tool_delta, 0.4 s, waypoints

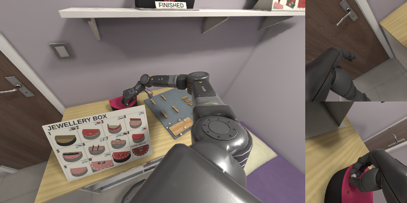R -168 527 511, -31 94 11, -82 -21 -53, 4, tips 15 38 124, 24 57 125, 6 57 125, -10 42 59, -21 41 53. L -735 346 82, 1 100 -1, 35 -1 -94, 96, tips 15 13 123, 23 -104 125, 6 -106 126, -10 -40 66, -21 -39 59. Base. Head -47 43. Camera 627, 1 70 71, 100 -2 0

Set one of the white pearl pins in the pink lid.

R505497510500500500496t502517493i498492497m500491496r500501497l500501498 L500500500500500500500t500500500i500498500m500500500l500500500 B500500500
